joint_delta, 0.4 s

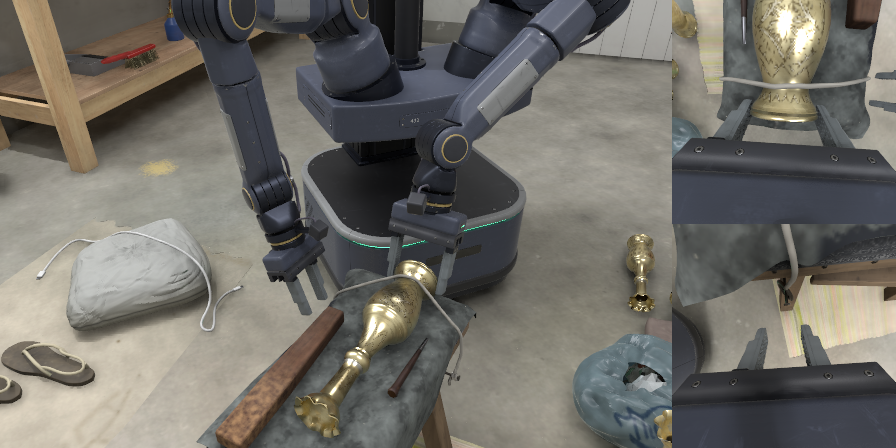R joints 42 63 -12 110 123 23 -29, 343 -360 248, 33 20 -92, 61 -79 5, 41. L joints -19 89 31 74 95 -39 42, 461 -213 344, 21 -27 -94, -78 -62 0, 76. Torso joints 141. Camera 1092 -557 934, -79 26 -56, 34 94 -4

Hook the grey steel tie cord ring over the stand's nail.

R639429567515196487680500 L501500499501498503501490
